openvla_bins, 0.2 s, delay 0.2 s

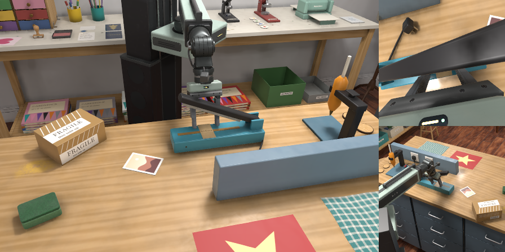R 57 -10 1064, 6 95 30, -98 12 -19, 70. Camera 1550, 2 -82 -58

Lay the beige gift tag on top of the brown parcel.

128 128 128 128 128 128 162
